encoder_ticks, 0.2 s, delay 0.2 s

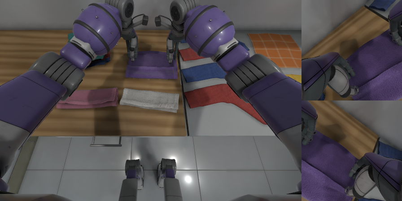R joints 82 15 -49 67 41 -92 37, 576 -90 806, -48 2 -88, 88 -4 -48, 27, tips 15 26 124, 21 68 126, 4 68 125, -13 69 121. L joints 83 11 -45 61 38 -92 28, 588 83 806, -48 2 -88, -88 4 48, 27, tips 15 -26 125, 21 -68 126, 4 -68 125, -12 -68 122. Torso joints 405. Base. Head 0 66. Camera 155 0 1262, 41 0 -91, 0 -100 0
2983,2223,1487,2813,2515,997,2473,27,15,26,124,21,68,126,4,68,125,-13,69,121,2988,2176,1534,2747,2478,1005,2371,27,15,-26,125,21,-68,126,4,-68,125,-12,-68,122,405,0,0,2048,2049,2798

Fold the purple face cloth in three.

2965,2254,1484,2897,2454,1053,2509,34,15,22,124,21,71,126,4,71,125,-13,71,121,2963,2207,1532,2839,2427,1064,2406,32,15,-23,125,21,-71,126,4,-71,126,-12,-72,122,405,0,0,2048,2049,2797
